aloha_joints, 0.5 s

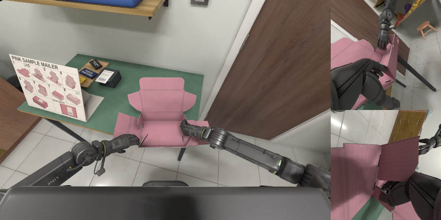R joints 15 50 -59 111 23 -16 -60, 439 -109 821, 85 9 -52, -20 97 -15, 0, tips 13 32 105, 18 44 105, 3 42 105, -11 40 102, -23 40 92. L joints -24 55 -20 126 -118 29 141, 314 166 830, 20 -19 -96, -46 85 -26, 67, tips 12 0 104, 18 -81 105, 3 -79 105, -11 -79 102, -23 -80 90. Torso joints 779. Base. Head 0 56. Camera 123 1 1437, 56 0 -83, 0 -100 0
[-0.414, 0.965, -0.348, 2.197, -2.066, 0.512, 2.461, 0.83, 0.012, 0.000, 0.104, 0.018, -0.081, 0.105, 0.003, -0.079, 0.105, -0.011, -0.079, 0.102, -0.023, -0.080, 0.090, 0.259, 0.881, -1.036, 1.937, 0.399, -0.282, -1.043, 0.00, 0.013, 0.032, 0.105, 0.018, 0.044, 0.105, 0.003, 0.042, 0.105, -0.011, 0.040, 0.102, -0.023, 0.040, 0.092, 0.779, 0.000, 0.000, 0.000, 0.001, 0.980]

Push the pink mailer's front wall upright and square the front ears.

[-0.441, 1.016, -0.336, 2.189, -1.997, 0.465, 2.416, 0.83, 0.012, 0.000, 0.104, 0.019, -0.080, 0.105, 0.003, -0.079, 0.105, -0.011, -0.080, 0.102, -0.023, -0.080, 0.090, 0.252, 0.877, -1.029, 1.935, 0.392, -0.281, -1.042, 0.00, 0.011, 0.045, 0.100, 0.017, 0.040, 0.103, 0.004, 0.037, 0.103, -0.010, 0.038, 0.102, -0.023, 0.040, 0.092, 0.779, 0.000, 0.000, 0.000, 0.000, 0.980]
